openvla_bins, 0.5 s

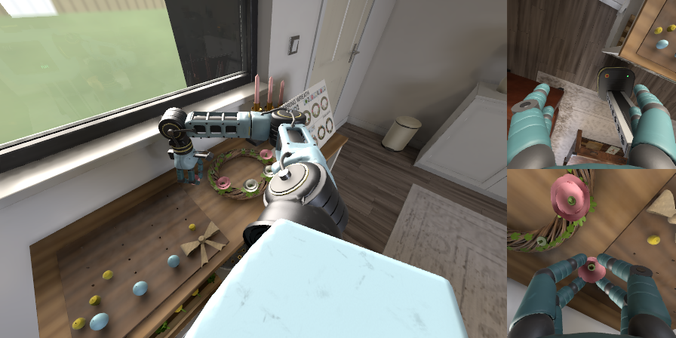R -215 33 629, -1 70 71, -11 71 -70, 12, tips 19 -13 129, 19 15 130, -19 14 129, -19 -16 130. L -390 386 37, 0 70 71, 39 -65 65, 112, tips 19 66 131, 19 -66 131, -19 -66 131, -19 66 131. Base. Head -67 45. Camera 582, 0 -70 -71

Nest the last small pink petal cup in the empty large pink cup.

200 85 170 128 146 146 1 128 128 128 128 128 128 128 129 128 128 128 128 128 128 128 128 128 128 255 128 128 128 128 128 128 128 128 128 128 128 128 128 128 128 128 128
